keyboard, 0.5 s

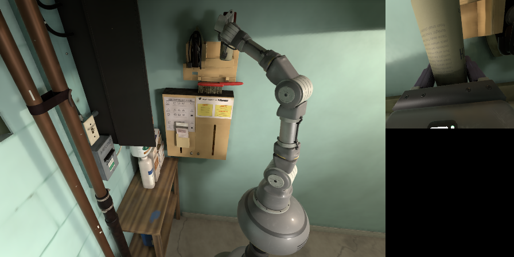R 179 154 1086, 11 18 98, -99 0 11, 68. Camera 1973, 0 55 83, 100 0 0

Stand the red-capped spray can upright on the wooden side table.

> d1 f26 x10
